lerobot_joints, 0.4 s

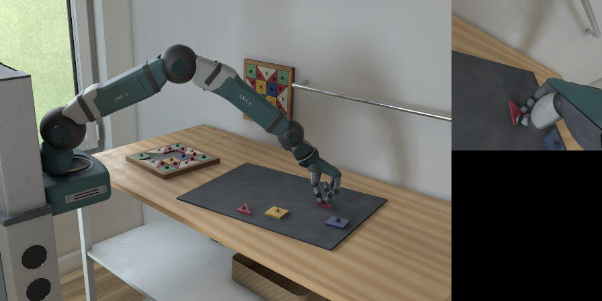R joints 32 56 74 13 0, 670 -368 29, 0 0 -100, 84 -54 0, 1, tips 15 34 125, 16 56 126, 7 43 69. Torso joints 572. Base. Camera -488 -1322 710, 60 73 -34, 77 -64 0
{"j1.pos": 32.3, "j2.pos": 55.8, "j3.pos": 74.0, "j4.pos": 13.1, "j5.pos": 0.0, "grip.pos": 1, "thumb_x.pos": 15.4, "thumb_y.pos": 34.0, "thumb_z.pos": 124.5, "index_x.pos": 16.3, "index_y.pos": 55.8, "index_z.pos": 126.5, "middle_x.pos": 6.5, "middle_y.pos": 43.4, "middle_z.pos": 68.8, "t1.pos": 572.4, "forward.pos": 0.0, "left.pos": 0.0, "turn_left.pos": 0.0}

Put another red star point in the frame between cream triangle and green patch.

{"j1.pos": 30.1, "j2.pos": 48.7, "j3.pos": 82.1, "j4.pos": 12.3, "j5.pos": -0.5, "grip.pos": 0, "thumb_x.pos": 15.8, "thumb_y.pos": 39.1, "thumb_z.pos": 123.1, "index_x.pos": 16.6, "index_y.pos": 50.0, "index_z.pos": 125.0, "middle_x.pos": 6.5, "middle_y.pos": 43.3, "middle_z.pos": 68.3, "t1.pos": 572.3, "forward.pos": 0.0, "left.pos": 0.0, "turn_left.pos": 0.0}
